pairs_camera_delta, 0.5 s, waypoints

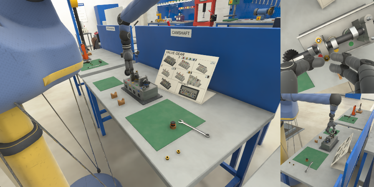R -75 -156 1124, 10 87 47, 9 47 -88, 11, tips 0 -18 158, 15 16 160, -15 16 160. Camera 539, -10 -88 -47

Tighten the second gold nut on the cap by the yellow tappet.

position x=+4 y=+2 z=-5 rotation rx=-5.5 ry=-49.0 rz=-26.5 grip=+1 index index_x=+0 index_y=+0 index_z=+1 middle middle_x=+0 middle_y=+0 middle_z=+0
